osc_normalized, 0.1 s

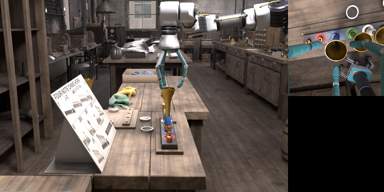R 516 -554 232, 0 0 -100, -97 23 0, 71, tips 0 -42 200, 36 21 200, -36 21 200. Base. Camera 1691 -31 471, -86 -47 -22, -48 88 -1

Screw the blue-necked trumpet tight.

[-0.003, -0.001, -0.018, 0.000, 0.000, 0.000, 0.25, 0.000, 0.016, 0.000, -0.013, -0.010, 0.000, 0.013, -0.006, 0.000, 0.000, 0.000, 0.000]
